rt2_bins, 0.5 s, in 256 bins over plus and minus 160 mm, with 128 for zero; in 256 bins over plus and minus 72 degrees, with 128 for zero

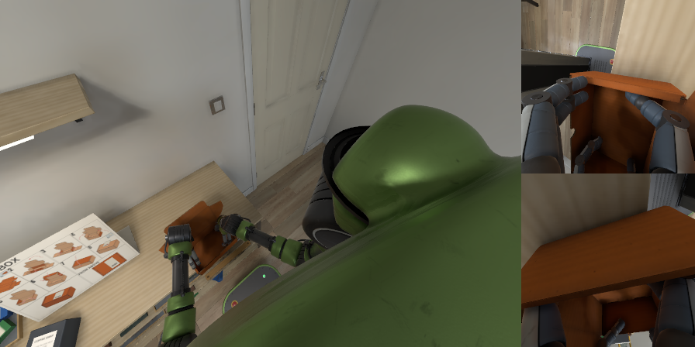R 410 -47 822, -1 32 -95, -99 10 4, 65, tips 0 -41 145, 12 42 146, -12 41 146. L 387 115 875, -42 16 -89, 91 10 -41, 51, tips 0 33 144, 12 -36 146, -12 -35 146. Base. Camera 84 -46 1771, 44 -36 -82, -64 -77 0

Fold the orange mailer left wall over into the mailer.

0 128 128 128 128 128 128 118 128 128 128 128 129 128 128 128 128 128 128 119 128 123 128 98 128 133 128 128 127 128 128 128 128 128 128 128
